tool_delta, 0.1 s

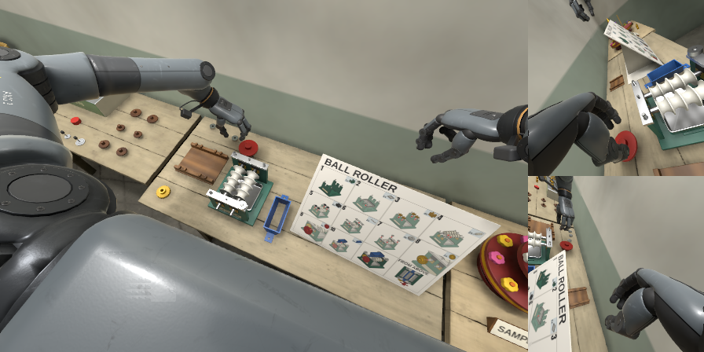R 374 395 291, 1 100 0, -29 0 96, 21, tips 17 28 123, 25 66 125, 6 65 125, -13 40 67. L -104 582 497, 0 100 0, -99 0 12, 38, tips 17 -20 124, 26 -74 125, 6 -74 125, -13 -40 67. Base. Head 22 60. Camera 1543, 0 87 50, 100 0 0

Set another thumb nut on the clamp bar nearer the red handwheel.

R500500500500500500501t500500500i500500500m500500500r500500500 L486504506500499482501t500499500i500500500m500499500r500500500 B500500500
